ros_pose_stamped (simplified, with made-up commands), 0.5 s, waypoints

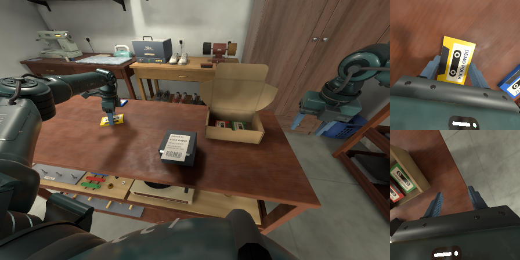R 530 -230 136, 17 -3 -98, -14 -99 0, 60. L 504 593 17, -14 20 -97, 80 60 1, 67. Base. Head 17 41. Camera 110 25 415, 72 22 -66, 29 -96 0
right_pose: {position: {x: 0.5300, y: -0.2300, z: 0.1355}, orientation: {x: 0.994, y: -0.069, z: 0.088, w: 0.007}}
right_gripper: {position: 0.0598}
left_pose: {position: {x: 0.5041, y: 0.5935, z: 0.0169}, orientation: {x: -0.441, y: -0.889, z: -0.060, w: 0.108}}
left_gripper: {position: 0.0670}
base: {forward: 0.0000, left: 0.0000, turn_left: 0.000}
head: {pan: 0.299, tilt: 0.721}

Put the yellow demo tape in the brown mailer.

right_pose: {position: {x: 0.5305, y: -0.2296, z: 0.1356}, orientation: {x: 0.994, y: -0.069, z: 0.088, w: 0.007}}
left_pose: {position: {x: 0.5161, y: 0.5246, z: 0.0617}, orientation: {x: -0.547, y: -0.831, z: -0.047, w: 0.088}}
left_gripper: {position: 0.0549}
base: {forward: 0.0000, left: -0.0001, turn_left: 0.000}
